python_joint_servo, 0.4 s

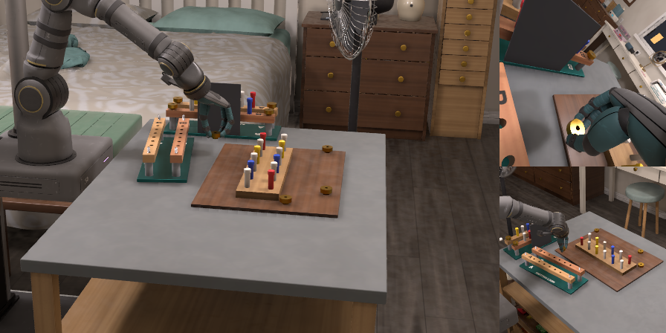R joints 7 9 -5 112 44 42 -78, 487 -1 60, 0 -1 -100, 80 60 -1, 18, tips 13 24 104, 18 56 105, 3 54 105. Torso joints 366. Base. Camera 834 -1861 662, -13 93 -34, 99 15 2
arm.servo_j([0.131, 0.160, -0.083, 1.955, 0.767, 0.725, -1.366])
arm.gripper.move(0.018)
arm.move_thumb(0.013, 0.024, 0.104)
arm.move_index(0.018, 0.056, 0.105)
arm.move_middle(0.003, 0.054, 0.105)
torso.move(0.366)
base.move(0.000, 0.000, 0.000)

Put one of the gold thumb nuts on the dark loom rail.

arm.servo_j([0.161, 0.153, -0.053, 1.920, 0.758, 0.970, -1.630])
arm.gripper.move(0.003)
arm.move_thumb(0.014, 0.032, 0.102)
arm.move_index(0.018, 0.050, 0.104)
arm.move_middle(0.003, 0.050, 0.104)
